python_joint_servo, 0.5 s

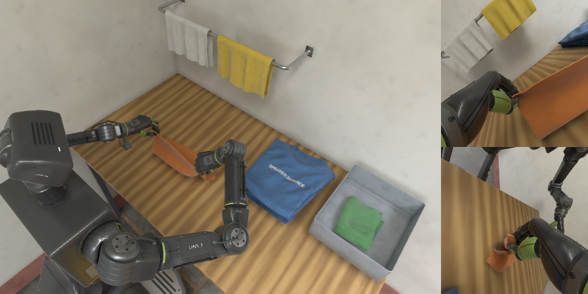R joints 61 29 -54 82 98 -89 -101, 492 -73 945, 28 26 -92, -75 66 -4, 0, tips 20 44 123, 21 59 126, 4 54 124, -12 52 121, -27 54 109. L joints 11 56 -25 127 11 -49 50, 496 243 945, 49 -8 -87, -86 12 -50, 0, tips 17 -42 123, 21 -58 126, 4 -56 124, -12 -52 122, -27 -54 109. Torso joints 434. Base. Camera 4 -577 1924, 48 43 -76, 66 -75 0
right.servo_j([1.071, 0.500, -0.936, 1.434, 1.718, -1.560, -1.756])
right.gripper.move(0.000)
right.move_thumb(0.020, 0.044, 0.123)
right.move_index(0.021, 0.059, 0.126)
right.move_middle(0.004, 0.054, 0.124)
right.move_ring(-0.012, 0.052, 0.121)
right.move_little(-0.027, 0.054, 0.109)
left.servo_j([0.189, 0.969, -0.428, 2.222, 0.190, -0.863, 0.867])
left.gripper.move(0.000)
left.move_thumb(0.017, -0.042, 0.123)
left.move_index(0.021, -0.058, 0.126)
left.move_middle(0.004, -0.056, 0.124)
left.move_ring(-0.012, -0.052, 0.122)
left.move_little(-0.027, -0.054, 0.109)
torso.move(0.434)
base.move(0.000, 0.000, 0.000)

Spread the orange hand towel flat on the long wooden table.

right.servo_j([0.929, 0.570, -0.950, 1.594, 1.687, -1.482, -1.718])
right.move_thumb(0.017, 0.058, 0.117)
right.move_index(0.020, 0.047, 0.122)
right.move_middle(0.004, 0.052, 0.123)
left.servo_j([-0.088, 0.972, -0.363, 2.278, -0.036, -0.770, 0.980])
left.gripper.move(0.001)
left.move_thumb(0.017, -0.057, 0.117)
left.move_index(0.020, -0.047, 0.121)
left.move_middle(0.004, -0.053, 0.123)
left.move_ring(-0.012, -0.053, 0.122)
torso.move(0.435)
